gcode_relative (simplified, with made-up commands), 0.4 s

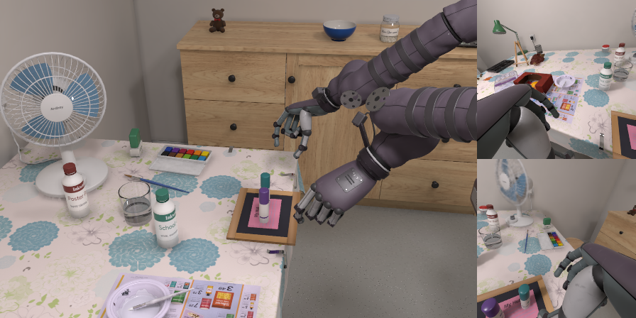R 661 -191 164, 31 32 -90, 73 -68 1, 38, tips 15 4 139, 15 79 140, 7 35 80, -9 32 70, -22 31 63. L 577 115 195, 27 -31 -91, -75 -66 0, 37, tips 15 -5 139, 15 -79 141, 7 -35 79, -9 -32 70, -22 -31 63. Camera 586 896 785, 16 -84 -52, -99 -17 -2

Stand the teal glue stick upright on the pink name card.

T1 G91 G1 X-57.5 Y-39.5 Z18.7 A-0.8 B0.7 C-4.5 S37.6
T2 G91 G1 X0.0 Y0.0 Z0.0 A0.0 B0.0 C0.0 S37.6
